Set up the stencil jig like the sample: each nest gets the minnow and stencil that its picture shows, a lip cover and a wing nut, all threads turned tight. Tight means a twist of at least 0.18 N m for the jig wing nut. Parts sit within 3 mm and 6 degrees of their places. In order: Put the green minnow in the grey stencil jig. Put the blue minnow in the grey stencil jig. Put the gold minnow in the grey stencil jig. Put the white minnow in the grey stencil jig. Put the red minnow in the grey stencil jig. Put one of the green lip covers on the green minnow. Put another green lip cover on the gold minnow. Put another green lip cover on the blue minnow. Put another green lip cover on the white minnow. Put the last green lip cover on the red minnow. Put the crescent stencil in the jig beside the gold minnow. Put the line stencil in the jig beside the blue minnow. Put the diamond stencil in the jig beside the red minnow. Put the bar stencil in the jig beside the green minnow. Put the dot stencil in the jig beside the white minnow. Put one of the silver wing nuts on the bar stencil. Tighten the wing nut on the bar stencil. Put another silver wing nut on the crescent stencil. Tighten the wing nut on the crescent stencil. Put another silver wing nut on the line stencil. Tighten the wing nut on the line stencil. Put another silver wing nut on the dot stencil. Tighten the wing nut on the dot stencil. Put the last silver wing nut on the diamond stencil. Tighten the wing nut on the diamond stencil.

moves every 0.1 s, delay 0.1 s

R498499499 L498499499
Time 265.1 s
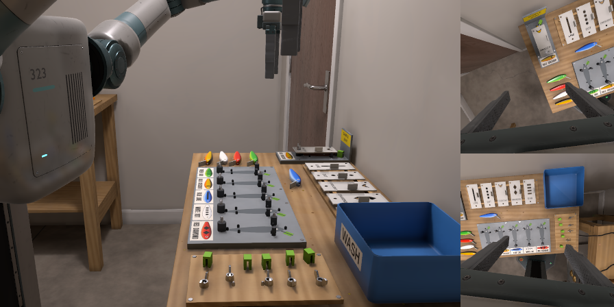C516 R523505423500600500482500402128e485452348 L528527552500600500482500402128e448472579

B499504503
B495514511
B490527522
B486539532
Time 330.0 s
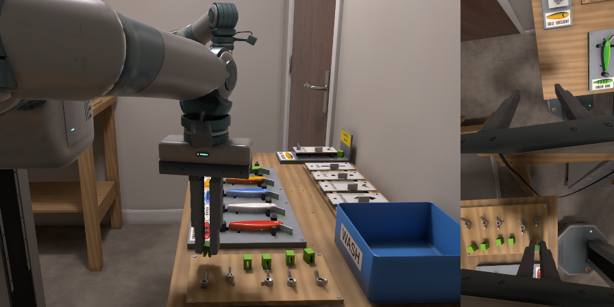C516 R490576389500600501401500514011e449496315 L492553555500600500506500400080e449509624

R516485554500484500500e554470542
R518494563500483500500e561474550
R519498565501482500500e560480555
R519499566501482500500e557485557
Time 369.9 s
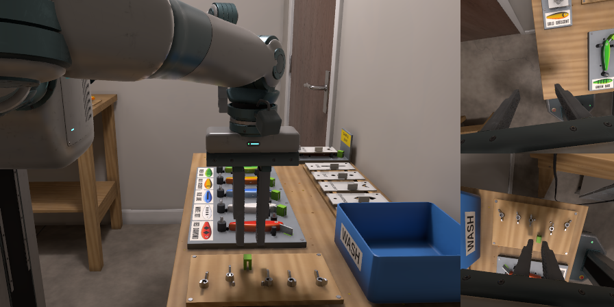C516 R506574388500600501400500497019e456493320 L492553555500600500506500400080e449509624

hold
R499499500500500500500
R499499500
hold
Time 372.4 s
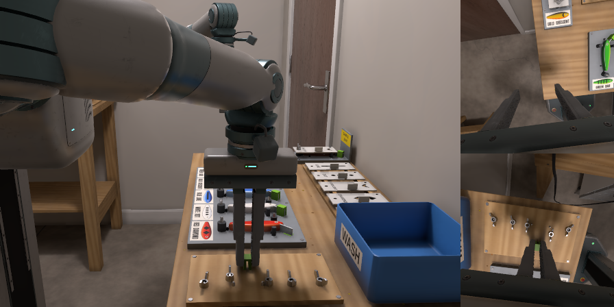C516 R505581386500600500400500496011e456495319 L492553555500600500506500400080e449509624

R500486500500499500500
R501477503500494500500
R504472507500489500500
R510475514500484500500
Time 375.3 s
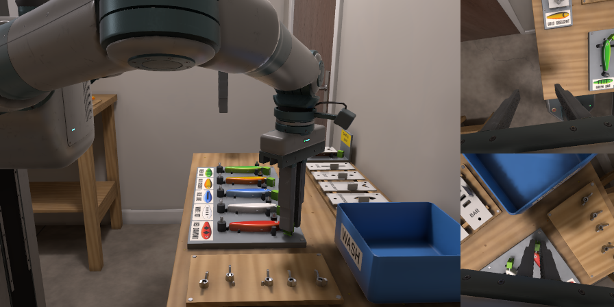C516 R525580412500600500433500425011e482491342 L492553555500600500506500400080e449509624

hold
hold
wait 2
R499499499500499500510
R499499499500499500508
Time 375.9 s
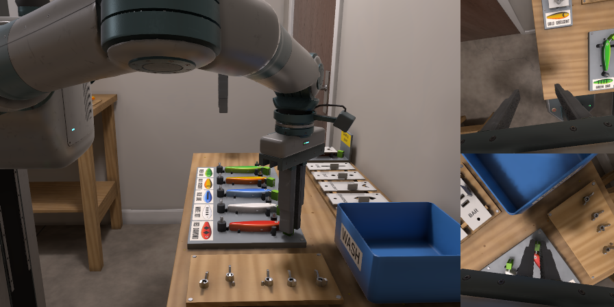C516 R525580413500600500433500425011e482491342 L492553555500600500506500400080e449509624

hold
hold
R499499500
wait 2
R499492500
R501484501
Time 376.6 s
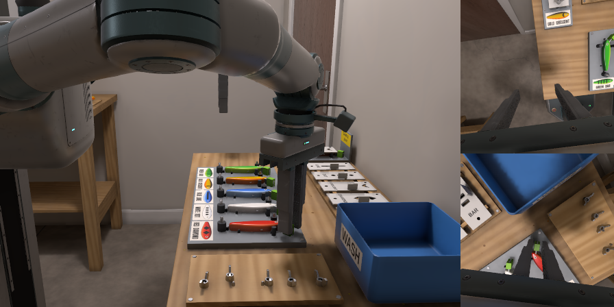C516 R525580412500600500434500425019e482491342 L492553555500600500506500400080e449509624

R507473509500495500500e505486511
R516469519500489500497e512483521
R527475533500484500500
R536486544500480500500
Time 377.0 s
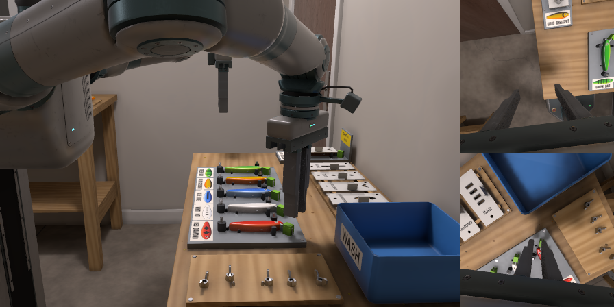C516 R528572416500600500439500420016e483488344 L492553555500600500506500400080e449509624

R541495551500478500500
R543498554500478500500
R544499554500478499500
R544499554500478499500e531509564
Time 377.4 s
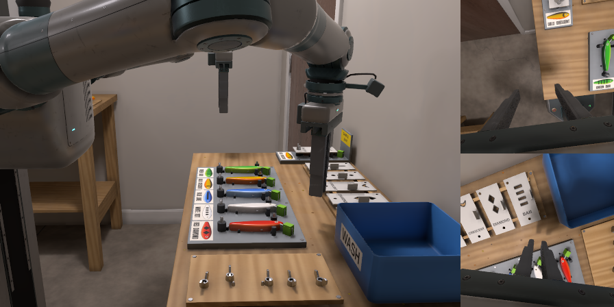C516 R542570433499600500460500408016e494487360 L492553555500600500506500400080e449509624

R544500554500477499500e527510565
R544500554501477499500e525512568
R542501552501478499500
R539503547501480499500
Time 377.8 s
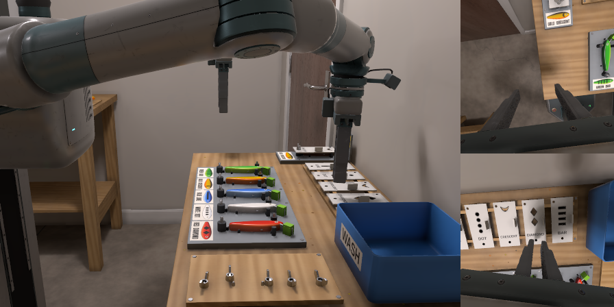C516 R557570451499600500485500401016e503490382 L492553555500600500506500400080e449508624

R529508535500484499500
R518511521500489499500
R508510509
hold
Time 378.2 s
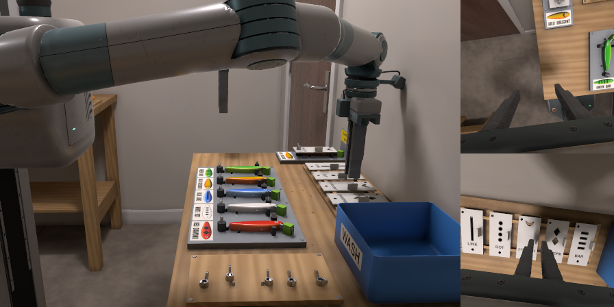C516 R566573462499600500503500400016e508495399 L492553555500600500506500400080e449508624

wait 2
R500499499500500499500
hold
R499501499
R499506499
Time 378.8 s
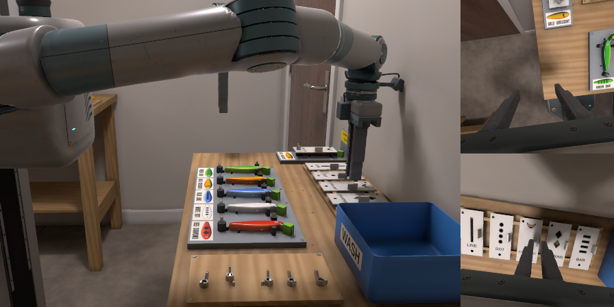C516 R566574463500600500504500400016e508496401 L492553555500600500506500400080e449508624

R499510499
R499513499
R499512499
R499510499
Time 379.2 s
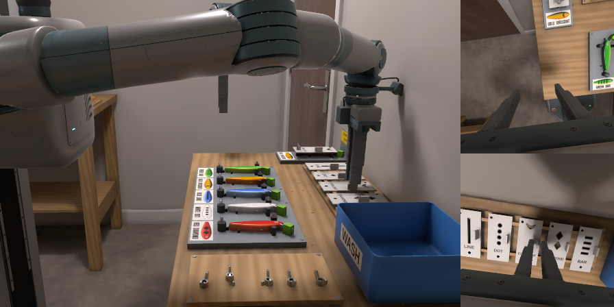C516 R567577463500600500504500400016e509498401 L492553555500600500506500400080e449508624

R498507499
R498504499
hold
R499500499
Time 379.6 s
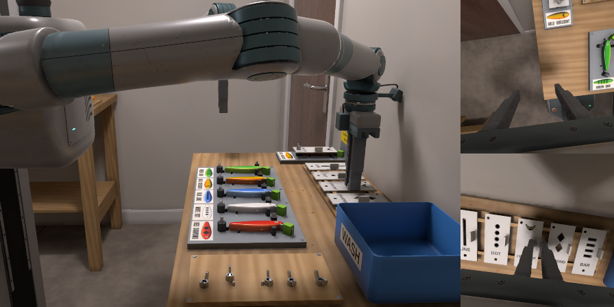C516 R566580463500600500504500400016e509500401 L492553555500600500506500400080e449508624

R499500499500499500484
hold
hold
hold
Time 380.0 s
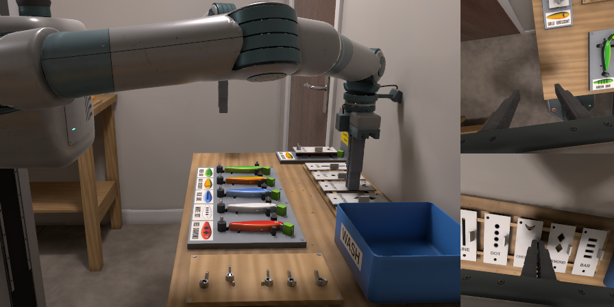C516 R566580463500600500505500400003e509500401 L492553555500600500506500400080e449508624

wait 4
R499500498
hold
hold
R499493498
R497486499
R486476501
R472472503
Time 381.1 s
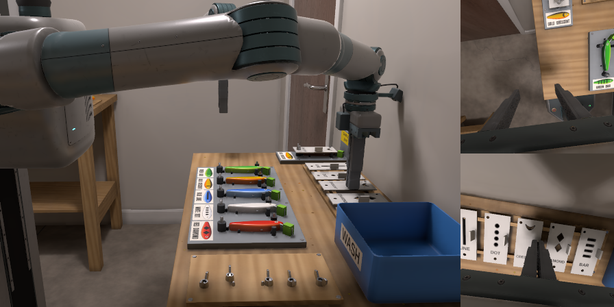C516 R566579463500600500505500400003e509499400 L492553555500600500506500400080e449508624

R456476505
R444485507e493481479
R437493508e493483480
R434498509e493485483
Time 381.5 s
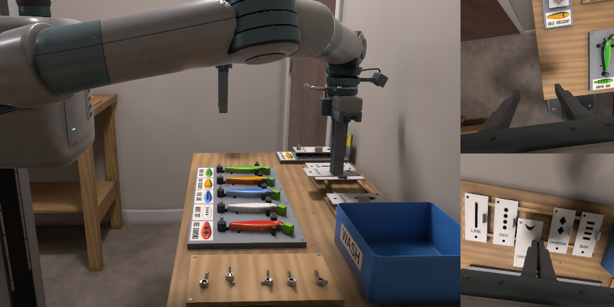C516 R555571464501600500505500400003e507492394 L492553555500600500506500400080e449508624

R433499509
R433500509
R433499509
R433499509
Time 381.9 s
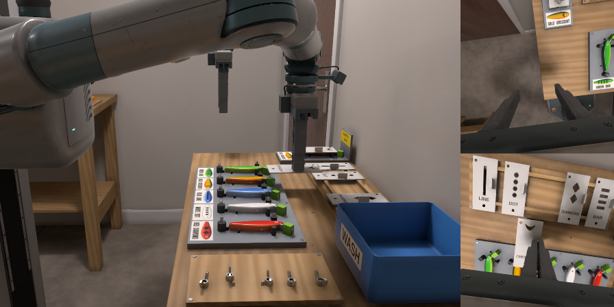C516 R533571467501600500505500400003e504487389 L492553555500600500506500400080e449509624

R436500508e497489501
R442501507
R455504505
R470507503
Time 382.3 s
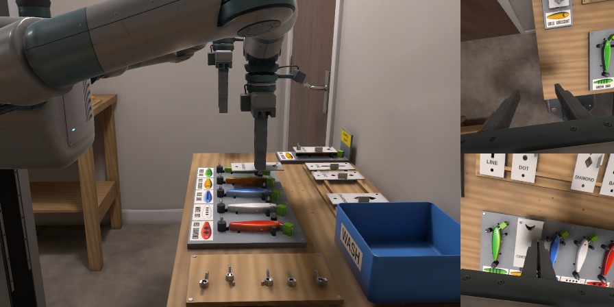C516 R513571470501600500505500400003e503483388 L492553555500600500506500400080e449509624

R484506502
hold
hold
hold
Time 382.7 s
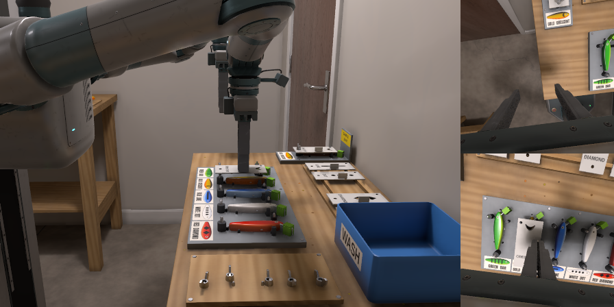C516 R505573471500600500505500400003e503483390 L492553555500600500506500400080e449509624

hold
R499502499500501500500
R499504499
R499506499
R499507499
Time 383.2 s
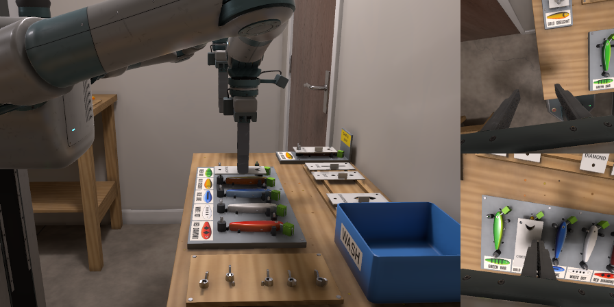C516 R505574471500600500504500400003e504483390 L492553555500600500506500400080e449509624

R499507499
R499507499
R499506499
R499505499
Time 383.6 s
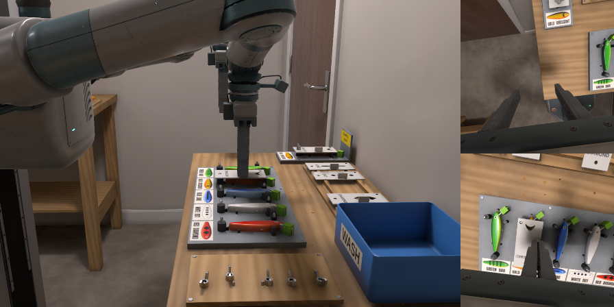C516 R505577471500600500504500400003e504485390 L492553555500600500506500400080e449509624

hold
hold
hold
R499500499500500500512
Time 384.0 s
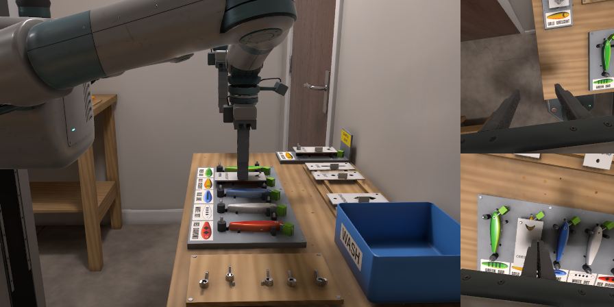C516 R505578471500600500504500400003e504486390 L492553555500600500506500400080e449509624

hold
R499500499
hold
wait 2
R499492499
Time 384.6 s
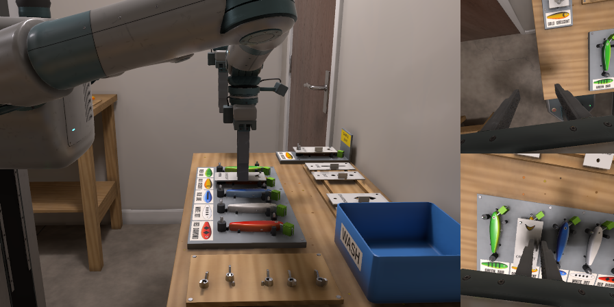C516 R505578471500600500504500400015e504486390 L492553555500600500506500400080e449509624

R501484500
R513478505
R527478512e500492511
R542485519e504500521
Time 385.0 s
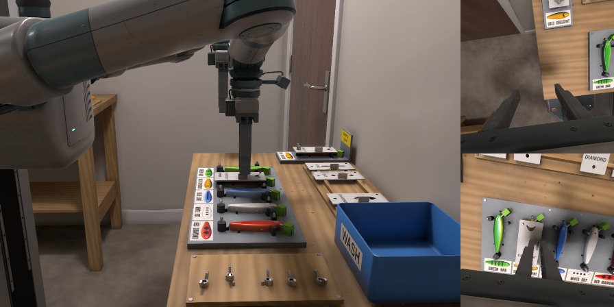C516 R507573472500600500504500400015e504484390 L492553555500600500506500400080e449509624

R553491524e506505527
R559497526
R562498527
R562499528
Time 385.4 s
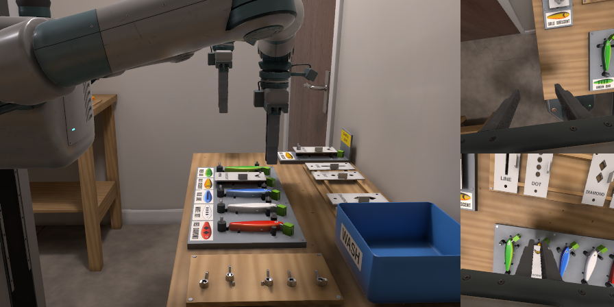C516 R525571480499600499504500400015e505485398 L492553555500600500506500400080e449509624

R562499528
R562500528
R562500527
R558501526
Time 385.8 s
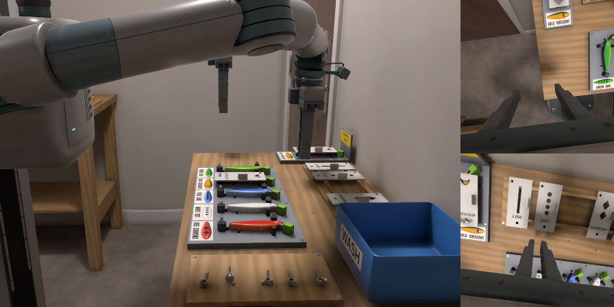C516 R546570490499600499504499400015e508491413 L492553555500600500506500400080e449508624

R553502524
R540506518
R526511511
R514510504
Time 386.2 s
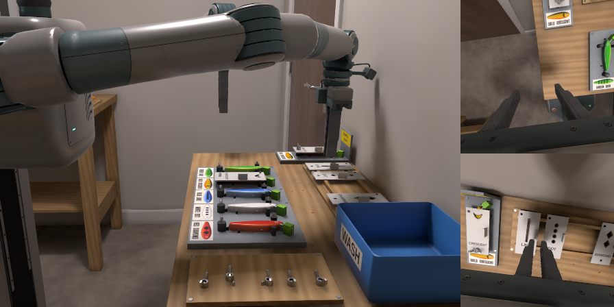C516 R562572498499600500504500400015e507498432 L492553555500600500506500400080e449508624

hold
R501502500
hold
hold
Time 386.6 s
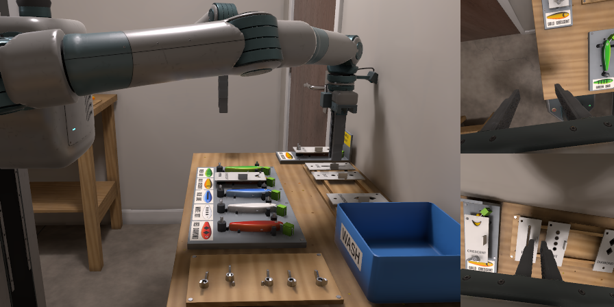C516 R565574499500600500504500400015e506501437 L492553555500600500506500400080e449508624

R499499499
R499500499
R499504499
R499509500
R499512500
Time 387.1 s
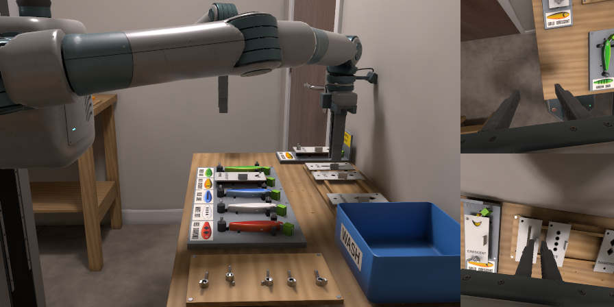C516 R565575499500600500504500400015e506502437 L492553555500600500506500400080e449508624

R498513499
R498511499
R498507498
R499504498
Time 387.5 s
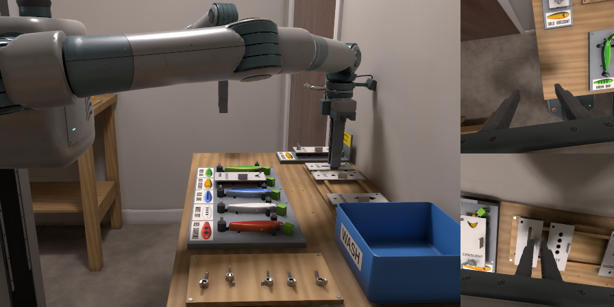C516 R565579499500600500504500400015e506504437 L492553555500600500506500400080e449508624

hold
R499501499
hold
R498499499501499500485
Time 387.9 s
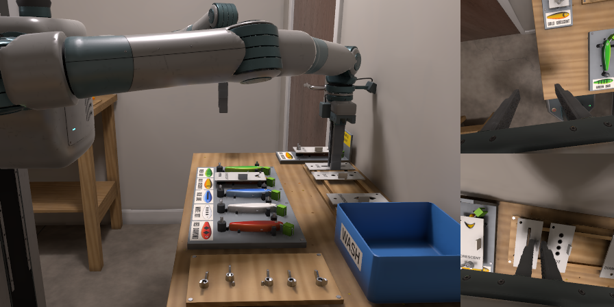C516 R565580499500600500504500400015e506505437 L492553555500600500506500400080e449508624

hold
hold
R499499499
hold
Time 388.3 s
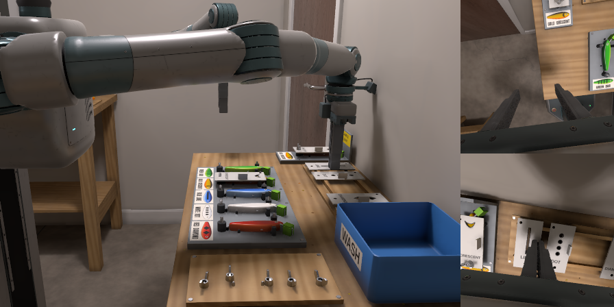C516 R565581499500600500505500400003e507505436 L492553555500600500506500400080e449508624

hold
hold
R498492499
R496484497
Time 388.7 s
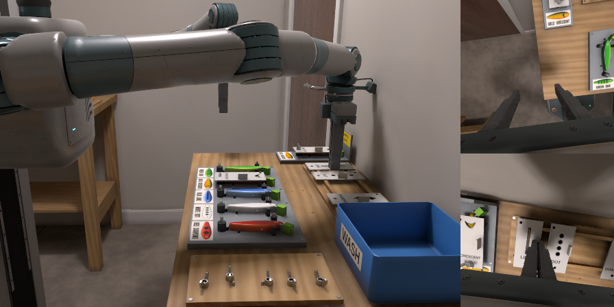C516 R565581499500600500505500400003e507505436 L492553555500600500506500400080e449508624

R488475490
R476471480e504472464
R463477469
R453486462
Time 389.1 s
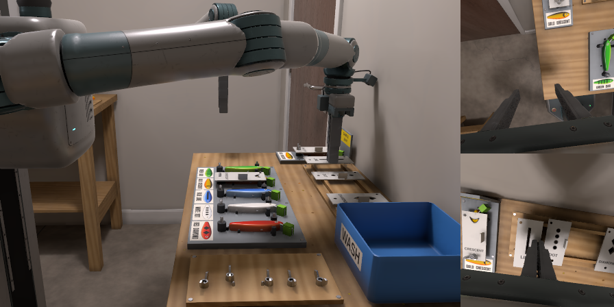C516 R562575497501600500505500400003e507500431 L492553555500600500506500400080e449508624

R447494457500501501500
R445498456
R444499456
R444499456
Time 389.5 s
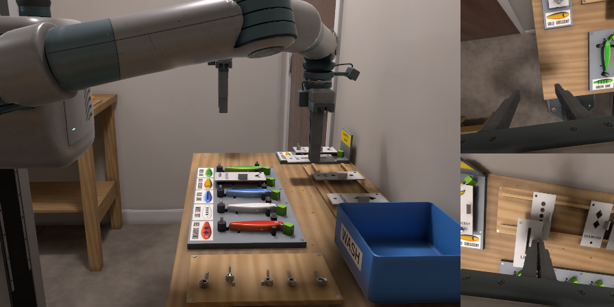C516 R547571484501600500504500400003e508491408 L492553555500600500506500400080e449508624

R444499455e489486447
R445500455
R445499456
R445500456
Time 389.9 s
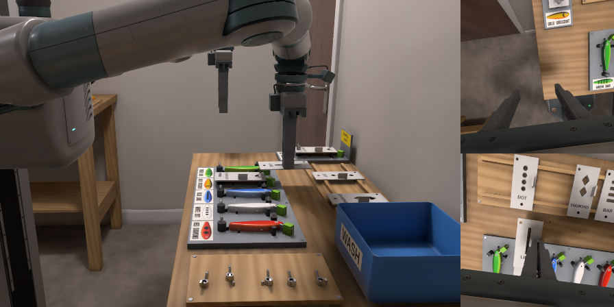C516 R529571470501600500504500400003e504486390 L492553555500600500506500400080e449509624

R447500458
R451502461
R463505470
R475508480e494502484
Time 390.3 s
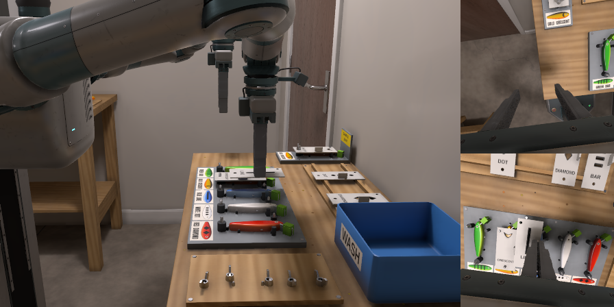C516 R512571456501600501504501400003e499484374 L492553555500600500506500400080e449509624

R487507489
hold
hold
hold
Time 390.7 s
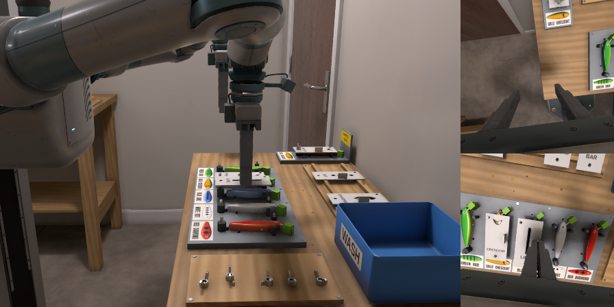C516 R506574451500600500504500400003e498484370 L492553555500600500506500400080e449509624

hold
R498502499
R499504499
R499506499
R499506499
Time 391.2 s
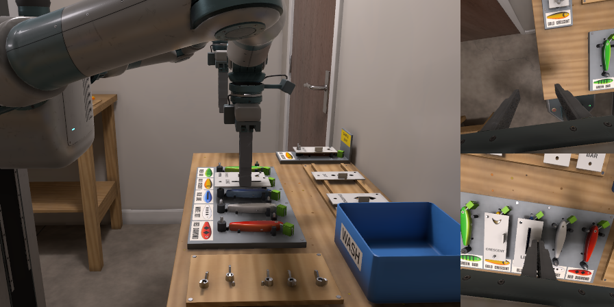C516 R506574451500600500504500400003e498484369 L492553555500600500506500400080e449509624

R499506499
R499506499
R499506499
R499505499
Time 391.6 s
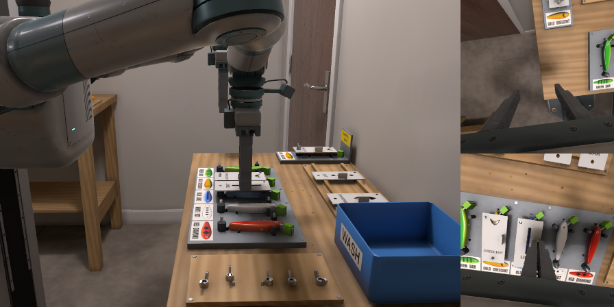C516 R506577451500600500504500400003e498486370 L492553555500600500506500400080e449509624

R499504499
hold
R499500499
hold
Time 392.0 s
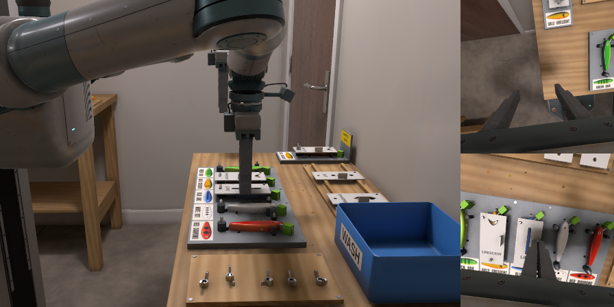C516 R506578451500600500504500400003e498487370 L492553555500600500506500400080e449509624

hold
R499500499500500500512
hold
hold
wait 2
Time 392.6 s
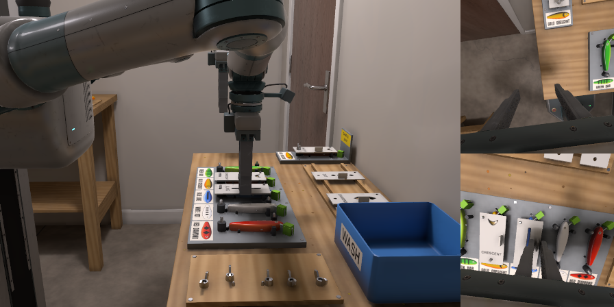C516 R506578451500600500504500400015e499487370 L492553555500600500506500400080e449509624

hold
R499492499
R501485499
R512478498
R525477496e497492499
R541483494e499496501
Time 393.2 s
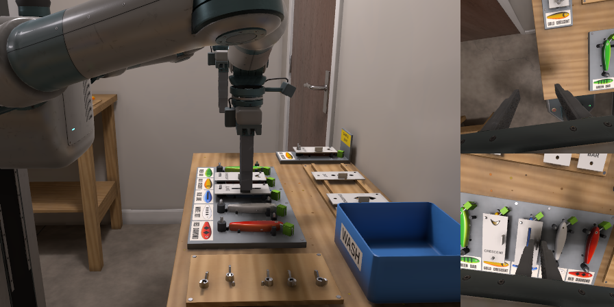C516 R507575451500600500504500400015e498485369 L492553555500600500506500400080e449509624

R554490493e502502503
R562496492e506509508
R564499491e508511511
R565500491
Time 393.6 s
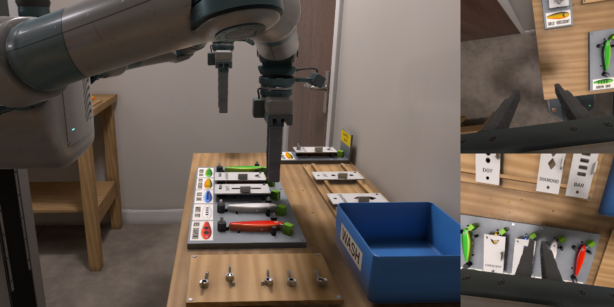C516 R523570449499600500504500400015e498485370 L492553555500600500506500400080e449509624

R565500491
R565499491
R565499491
R562501491
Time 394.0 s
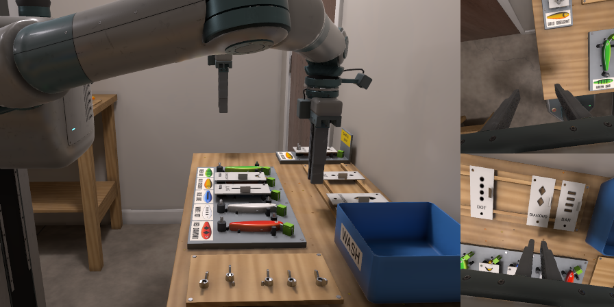C516 R545570447499600500504500400015e501489375 L492553555500600500506500400080e449508624

R556504492
R541509494
R526512496
R512510498
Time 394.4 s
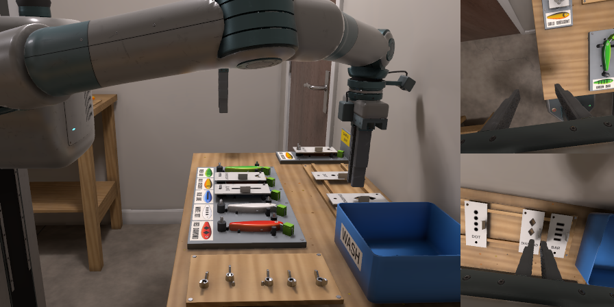C516 R564572445499600500504500400015e505494384 L492553555500600500506500400080e449508624

hold
hold
hold
hold
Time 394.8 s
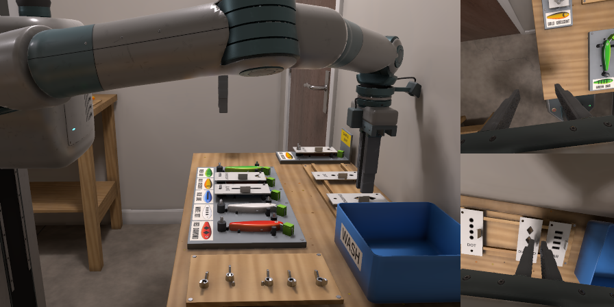C516 R567574444500600500504500400015e506496385 L492553555500600500506500400080e449508624

R499504499e501500504
R499508498e501503503
R499511498
R499512499
R499511499
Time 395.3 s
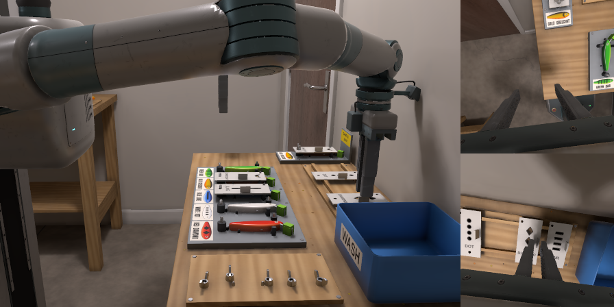C516 R567576444500600500504500400015e506497386 L492553555500600500506500400080e449509624

R499509499
R499506499
hold
R499501499
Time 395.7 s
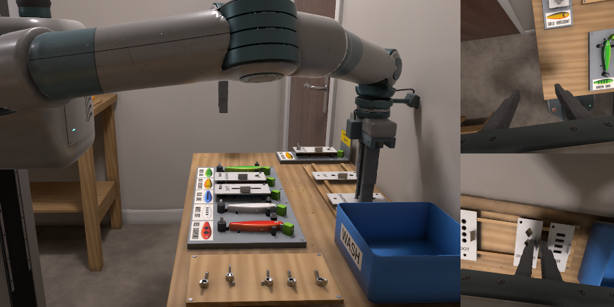C516 R567580444500600500504500400015e506499386 L492553555500600500506500400080e449509624

hold
R499499499500499500485
R499499499
hold
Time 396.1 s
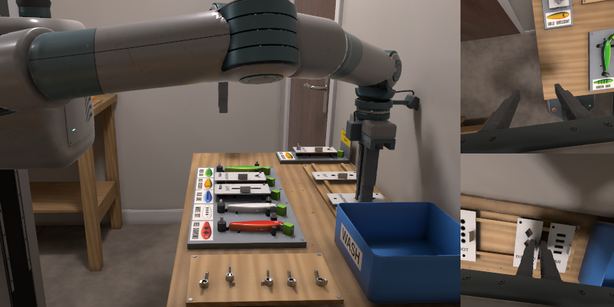C516 R567581444500600500504500400003e506499386 L492553555500600500506500400080e449509624

hold
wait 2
R499491499
R496483498
R485475491
